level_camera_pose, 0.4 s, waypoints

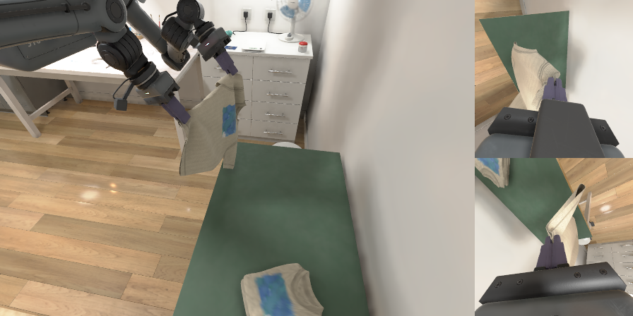R -149 367 549, 49 87 5, -75 39 53, 4. L -21 339 769, 57 76 -30, 67 -65 -37, 3. Base. Camera 715, -1 69 73, 100 1 0
R463592387549587505425539553004 L495585442557576470567435463003 B500500500

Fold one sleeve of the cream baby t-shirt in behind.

R458590391549587506424540551000 L489583447558576469568435467001
